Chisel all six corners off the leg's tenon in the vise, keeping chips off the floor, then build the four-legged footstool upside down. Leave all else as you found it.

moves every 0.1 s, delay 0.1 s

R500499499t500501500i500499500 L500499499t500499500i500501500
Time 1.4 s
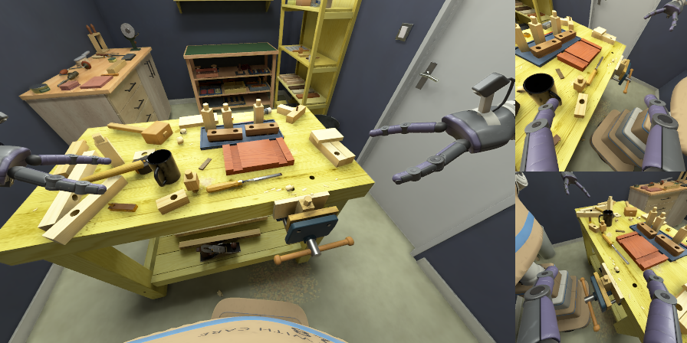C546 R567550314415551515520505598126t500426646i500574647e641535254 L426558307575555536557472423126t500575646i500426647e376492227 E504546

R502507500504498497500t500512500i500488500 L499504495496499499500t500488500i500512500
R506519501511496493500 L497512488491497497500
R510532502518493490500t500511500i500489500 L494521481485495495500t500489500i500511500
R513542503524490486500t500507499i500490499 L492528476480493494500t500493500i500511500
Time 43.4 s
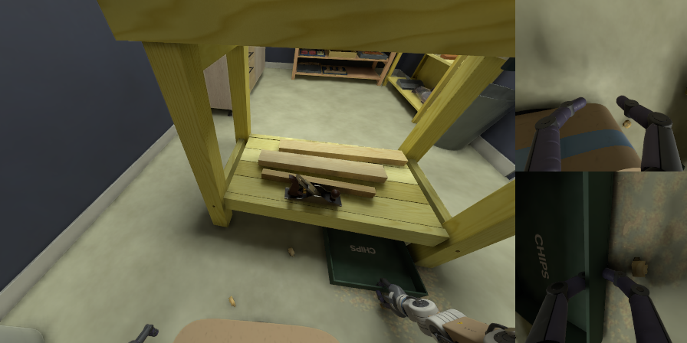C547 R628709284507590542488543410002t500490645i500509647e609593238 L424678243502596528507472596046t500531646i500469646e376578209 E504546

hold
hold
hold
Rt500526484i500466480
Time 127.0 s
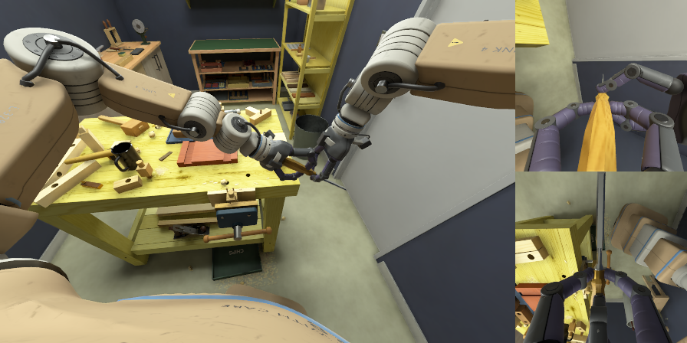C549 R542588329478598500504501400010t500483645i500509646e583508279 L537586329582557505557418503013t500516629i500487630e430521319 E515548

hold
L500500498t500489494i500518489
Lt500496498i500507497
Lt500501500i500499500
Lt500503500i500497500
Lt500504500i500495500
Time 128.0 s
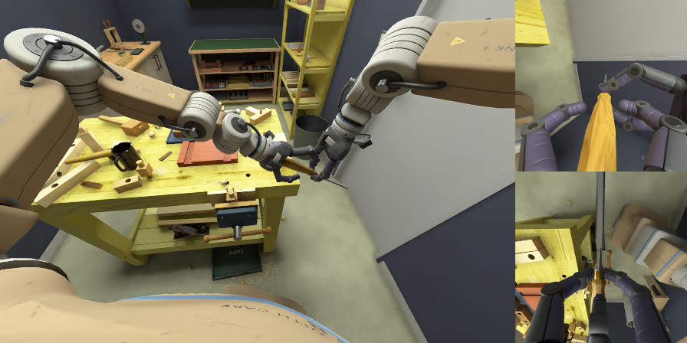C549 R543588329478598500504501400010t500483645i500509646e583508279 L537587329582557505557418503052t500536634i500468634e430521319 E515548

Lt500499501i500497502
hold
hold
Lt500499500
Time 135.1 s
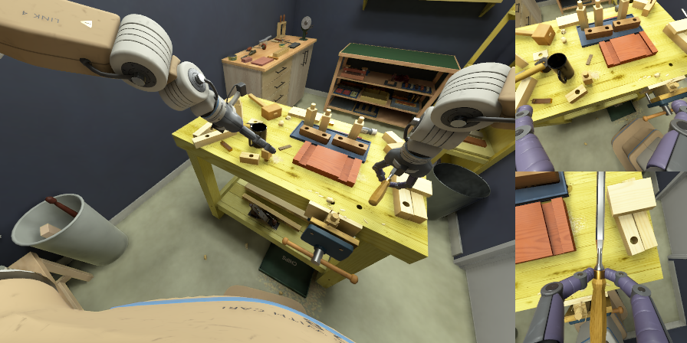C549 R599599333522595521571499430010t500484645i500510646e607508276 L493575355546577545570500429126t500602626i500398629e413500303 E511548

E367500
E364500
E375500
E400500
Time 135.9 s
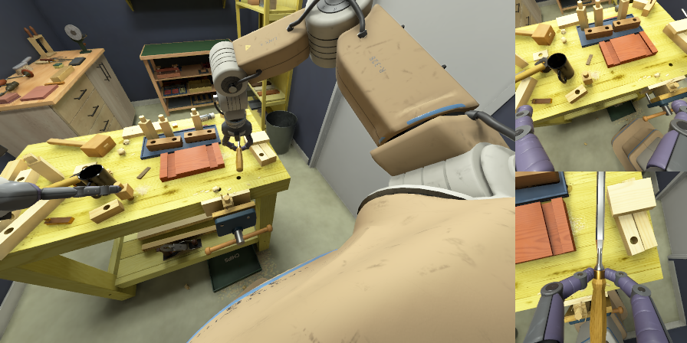C549 R485599369498595531600499509010t500484645i500510646e535508338 L401575303495577564600500508126t500602626i500398629e389500208 E461548

hold
hold
hold
R499508503
R497519508e492519504
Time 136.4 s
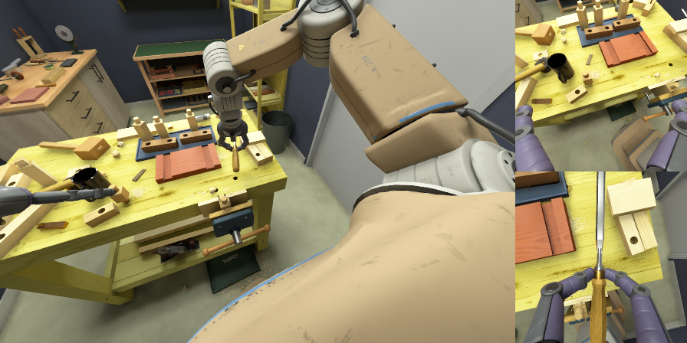C549 R483599369498595531599499510010t500484645i500510646e533508339 L400575301494577564600500509126t500602626i500398629e389500206 E460548

R495530513e490530506
R494535514500499501500
R495536513
R496534510e490533502
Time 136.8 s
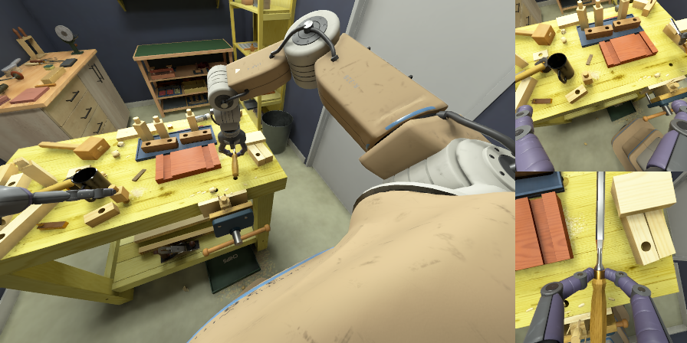C549 R481613375497595530599499511010t500484645i500510646e529519341 L399575301494577564600500509126t500602626i500398629e389500206 E460548

R498531505e493535502
R500528501e496531501 Le500501502
R501523499
R501516499
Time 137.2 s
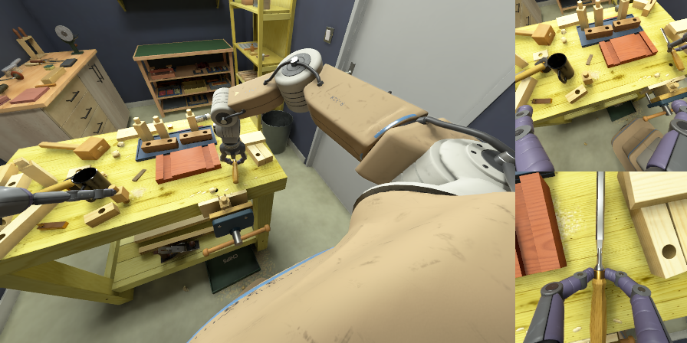C549 R480627377497595530599499511010t500484645i500510646e527532341 L400575301494577564600500509126t500602626i500398629e389500206 E460548

R501509499
R501505499
hold
hold
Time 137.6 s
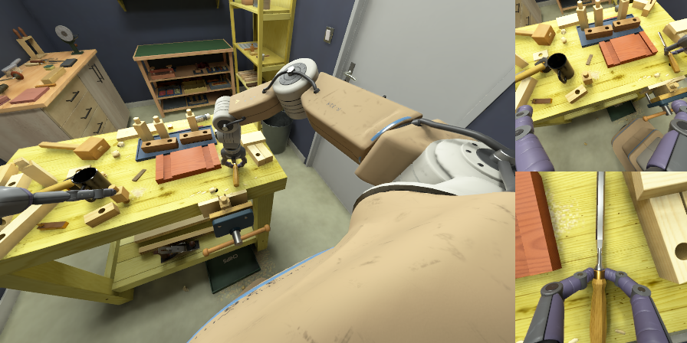C549 R480631378497595531599500511010t500484644i500510646e526536341 L400575301494577564600500509126t500602626i500398629e389500207 E460548

hold
Rt500513495i500481492
Rt500500501i500499500
Rt500498500i500502500
Rt500497500i500504500
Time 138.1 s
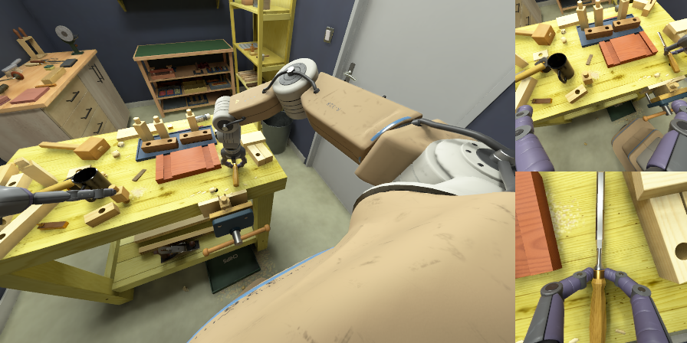C549 R480631378497595531599500511012t500482646i500510646e526536342 L399575301494577564600500509126t500602626i500398629e389500207 E460548

Rt500493499i500513500
Rt500491500i500515500
R501500498t500489501i500516501
Rt500491501i500513501
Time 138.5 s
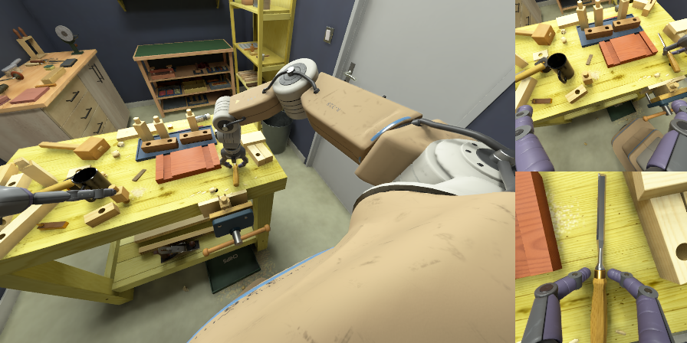C549 R480631378497595531599500511028t500475645i500520645e526536341 L400575301494577564600500509126t500602626i500398629e389500207 E460548

Rt500495501i500505501
Rt500506499i500491498
R502495499t500509499i500487498
R502486499t500510498i500486497
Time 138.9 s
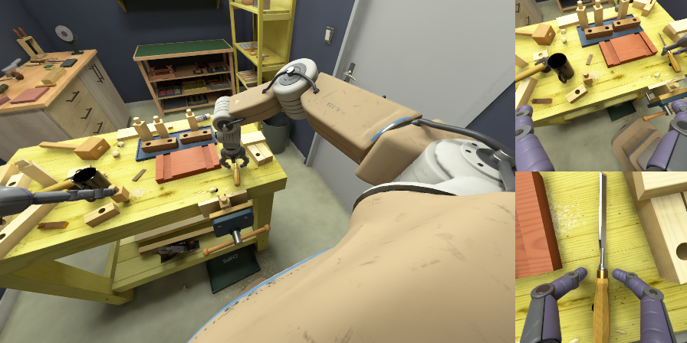C549 R480631378497595531599500511033t500473645i500522645e526536341 L399575301494577564600500509126t500602626i500398629e389500207 E460548

R501474499t500507499i500490498
R501463498t500498502i500508503
R505457502501502500500
R511454510501506501500t500496502i500511503
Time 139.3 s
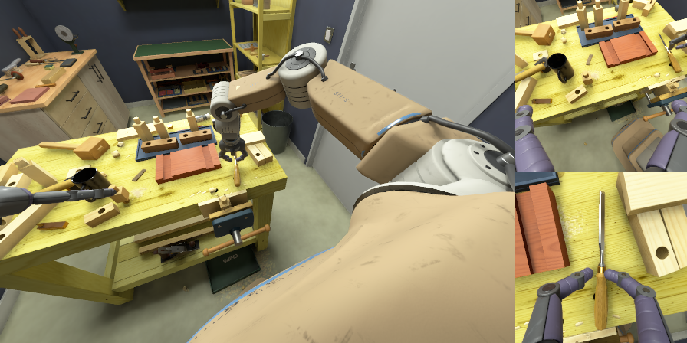C549 R480619378497595531599500511020t500479645i500515645e528529342 L400575301494577564600500509126t500602626i500398629e389500206 E460548

R519461521502511502500
R527470532504516503500
R534479538504519504500
R538484538504519504500
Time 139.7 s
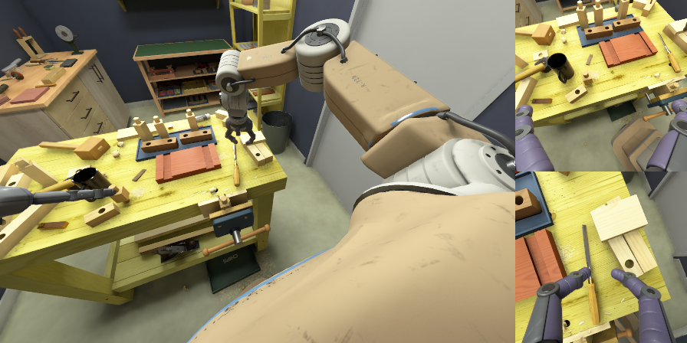C549 R489605389499594535600504492030t500477646i500523647e535521343 L399575301494577564600500509126t500602626i500398629e389500207 E460548

R540484537505519504500
R542484534505520503500
R544485531505520503500
R546485528505520504500
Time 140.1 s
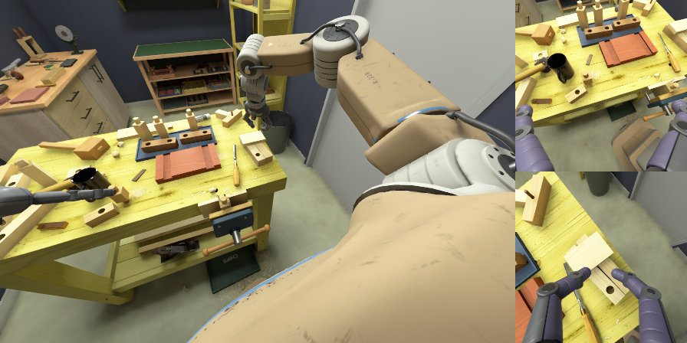C549 R506599405505591540593511465030t500477646i500523647e543520345 L399575301494577564600500509126t500602626i500398629e389500206 E460548

R548486526505520504500
R548487522505519503500
R550487520505519503500
R551487517504520503500
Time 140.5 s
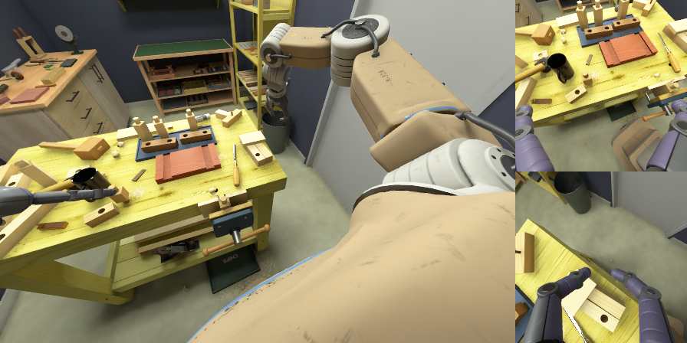C549 R527593416512589544578519440030t500477646i500523647e552520346 L399575301494577564600500509126t500602626i500398629e389500206 E460548

R552489514504519503500
R553490511504519503500
R554491508504520503500
R554491505504520503500
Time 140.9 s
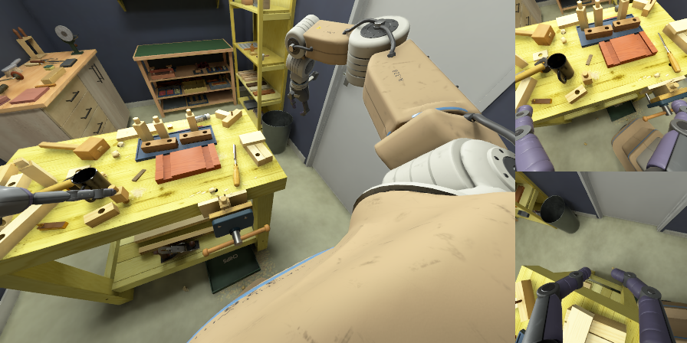C549 R550589423520588544556526422030t500477646i500523647e560520346 L399575301494577564600500509126t500602626i500398629e389500206 E460548

R555492501504519503500
R555493498503519503500
R556494495503520503500
R556495493503520503500
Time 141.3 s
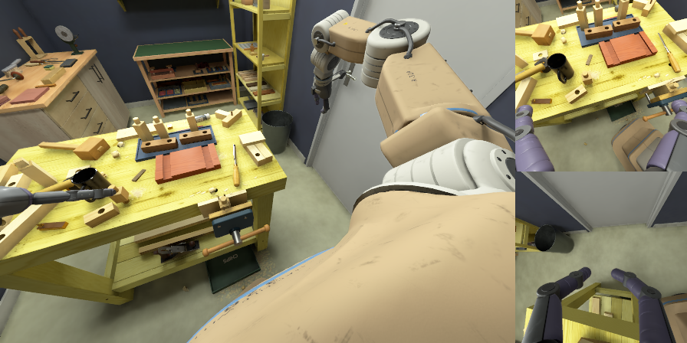C549 R573587424528587541530532410030t500477646i500523647e568521345 L399575301494577564600500509126t500602626i500398629e389500206 E460548

R554497490503519502500
R555498486503520502500
R553499483503519503500
R553499481502519503500
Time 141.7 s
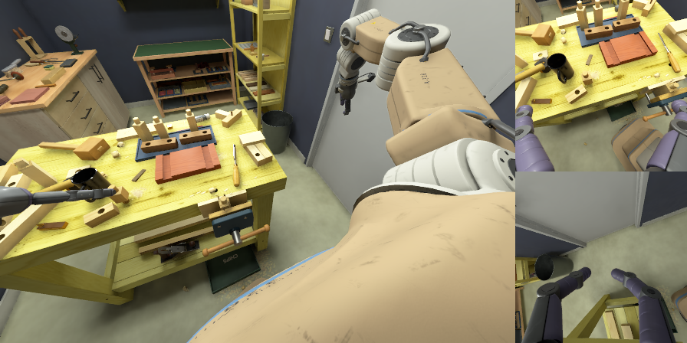C549 R597586421535587535501537407030t500477646i500523647e576522344 L399575301494577564600500509126t500602626i500398629e389500206 E460548

R546500482502517502500
R536500485502514501500
R522499489501509500500
R509498493
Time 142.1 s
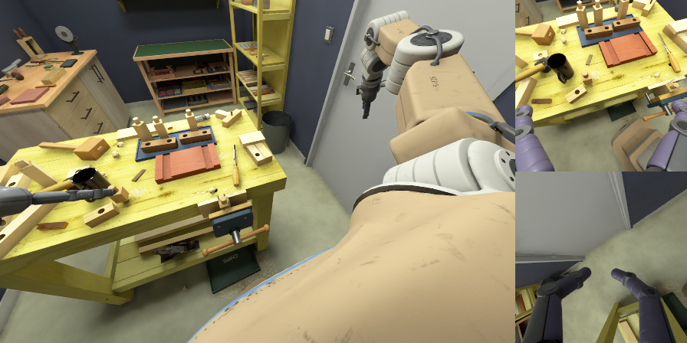C549 R615587415539587529479539410030t500477646i500523647e582524342 L399575301494577564600500509126t500602626i500398629e388500206 E460548

hold
hold
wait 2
B500501501
B500507502
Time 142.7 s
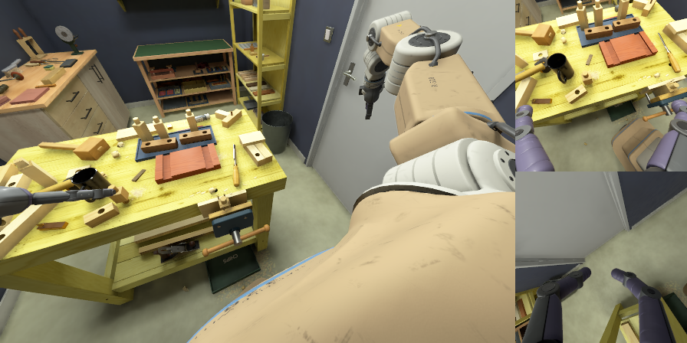C549 R617587414540587528478539410030t500477646i500523647e581524342 L399575301494577564600500509126t500602626i500398629e388500206 E460548

B501518506
B501531510
B501543514
R496496493501500500500 B502553517
